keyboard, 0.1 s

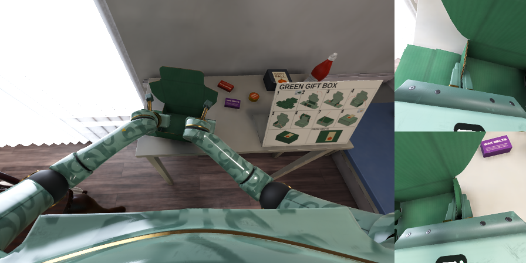R 26 552 376, 13 72 68, 98 -1 -18, 8. L -154 566 408, 11 75 65, 99 1 -17, 2. Base. Camera 584, 0 86 50, 100 0 0

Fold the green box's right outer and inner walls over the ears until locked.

R> x2 L> x2
